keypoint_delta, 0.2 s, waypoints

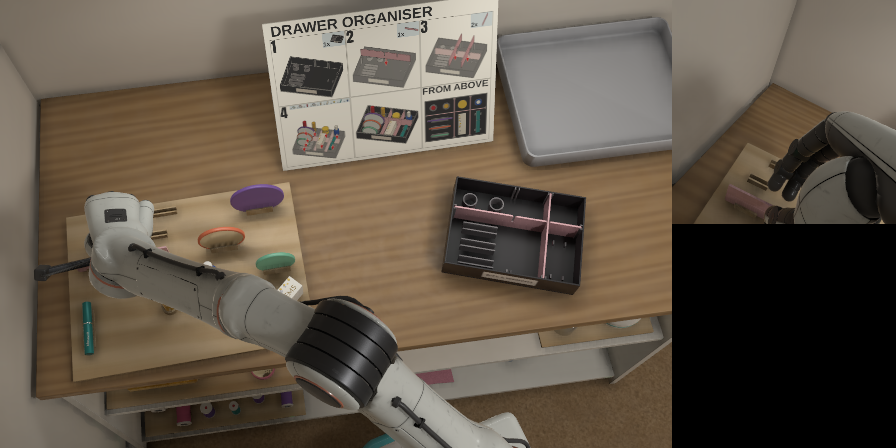R -413 1308 538, -23 97 -3, -17 -1 99, 16, tips 22 48 176, 34 85 178, 9 85 178, -14 57 94, -31 56 85. Base. Camera 1391, 0 91 41, 100 1 0

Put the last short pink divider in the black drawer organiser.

R500502500500501497499501505t500500500i500500500m500500500r500500500l501500500 B500500500
